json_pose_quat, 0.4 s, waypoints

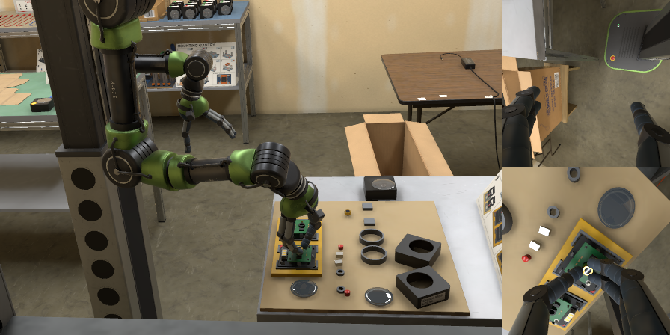R 423 -264 989, -1 0 -100, -76 -65 1, 5, tips 0 -13 145, 12 10 146, -12 10 146. L 136 220 1031, 34 0 -94, -94 0 -34, 126, tips 0 75 145, 12 -74 147, -12 -74 147. Base. Camera 489 -1397 1762, -13 88 -45, 99 11 -6
{"right": {"position": [0.423, -0.264, 0.989], "rotation": [0.004, 0.908, -0.420, -0.005], "gripper": 0.005, "thumb": [0.000, -0.013, 0.145], "index": [0.012, 0.010, 0.146], "middle": [-0.012, 0.010, 0.146]}, "left": {"position": [0.136, 0.220, 1.031], "rotation": [0.120, -0.696, 0.697, -0.122], "gripper": 0.126, "thumb": [0.000, 0.075, 0.145], "index": [0.012, -0.074, 0.147], "middle": [-0.012, -0.074, 0.147]}, "base": [0.000, 0.000, 0.000]}

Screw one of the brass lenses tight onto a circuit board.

{"right": {"position": [0.425, -0.264, 0.989], "rotation": [-0.002, 0.710, -0.705, 0.001], "gripper": 0.000, "thumb": [0.000, -0.007, 0.143], "index": [0.012, 0.005, 0.144], "middle": [-0.012, 0.005, 0.144]}, "left": {"rotation": [0.120, -0.696, 0.697, -0.123]}}
